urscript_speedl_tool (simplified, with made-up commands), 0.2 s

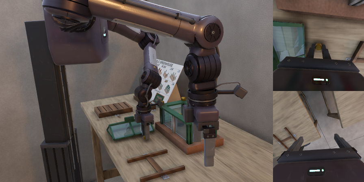R 145 319 577, 0 100 0, 0 0 -100, 110. L 9 530 1113, 0 100 0, 37 0 -93, 24. Base. Camera 1391, -2 27 96, 100 7 0

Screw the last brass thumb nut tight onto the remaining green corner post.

right: speedl(in_tool([0.000, 0.000, 0.000, 0.00, 0.00, 0.00]), a=5)
right: rq_move(0)
left: speedl(in_tool([0.004, 0.038, -0.127, 0.00, 0.00, -0.55]), a=5)
left: rq_move(255)
set_base([0.000, 0.000, 0.00])
